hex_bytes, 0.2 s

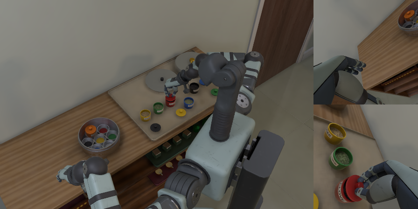R 72 1240 1214, 0 100 0, -94 0 33, 7, tips 12 29 104, 20 50 105, 5 48 105, -9 36 47. L -284 1069 616, 0 100 -1, 82 -1 -58, 81, tips 13 10 103, 18 -89 104, 3 -89 105, -11 -90 102. Base. Camera 1310, 0 73 68, 100 0 0

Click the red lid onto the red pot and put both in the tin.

7FF7FB870800800800FFF800800800800800800800800800800800800800800800800800800000800800800800800800800800800800800800800800800
